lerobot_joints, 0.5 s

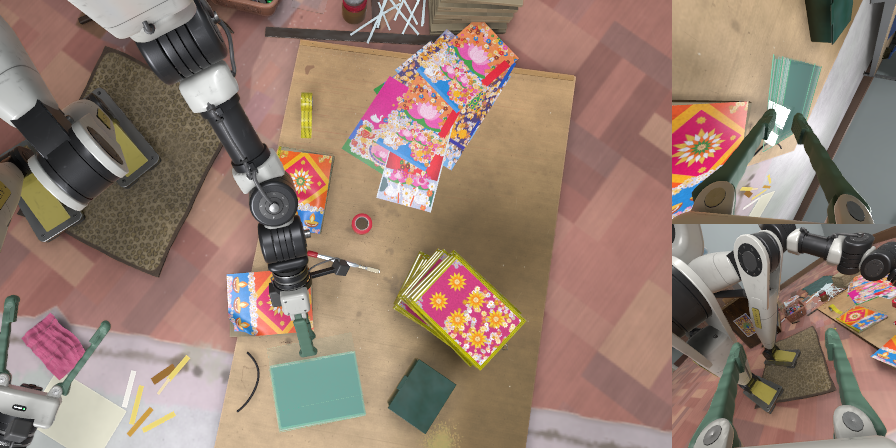R joints 95 31 -110 77 -35 56 -155, 345 -81 305, -61 78 -14, 77 53 -36, 124. L joints 43 6 -11 64 -15 -8 -93, 621 188 98, 68 -34 -65, 59 -29 76, 26. Torso joints 21. Camera 583 293 1138, -11 8 -99, 60 80 0
{"right_j1.pos": 94.8, "right_j2.pos": 31.5, "right_j3.pos": -110.2, "right_j4.pos": 76.9, "right_j5.pos": -34.6, "right_j6.pos": 56.2, "right_j7.pos": -154.7, "right_grip.pos": 100, "left_j1.pos": 42.8, "left_j2.pos": 6.5, "left_j3.pos": -10.7, "left_j4.pos": 63.8, "left_j5.pos": -15.5, "left_j6.pos": -8.4, "left_j7.pos": -93.4, "left_grip.pos": 21, "t1.pos": 20.7}

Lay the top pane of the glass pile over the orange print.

{"right_j1.pos": 94.8, "right_j2.pos": 31.5, "right_j3.pos": -110.2, "right_j4.pos": 77.0, "right_j5.pos": -34.6, "right_j6.pos": 56.1, "right_j7.pos": -154.7, "right_grip.pos": 100, "left_j1.pos": 45.4, "left_j2.pos": 6.0, "left_j3.pos": -10.6, "left_j4.pos": 52.2, "left_j5.pos": -15.9, "left_j6.pos": 2.9, "left_j7.pos": -96.0, "left_grip.pos": 21, "t1.pos": 20.3}
